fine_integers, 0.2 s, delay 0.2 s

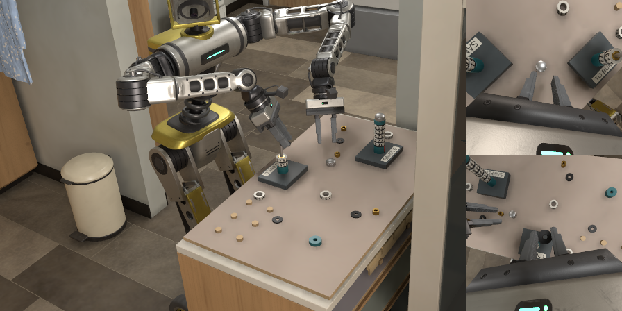R 469 -97 168, 43 27 -86, 53 -85 0, 27. L 467 82 82, 30 -34 -89, -75 -67 0, 31. Base. Camera 1522 -1225 1080, -64 56 -52, 71 70 -10
46902,-9678,16836,-27897,-8076,-7521,2671,46714,8200,8249,26280,-11785,6358,3058,0,0,0

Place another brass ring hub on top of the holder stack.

42362,-6589,17494,-27888,-8095,-7456,0,48137,11280,4852,26981,-9978,7178,3058,-17,6,-1
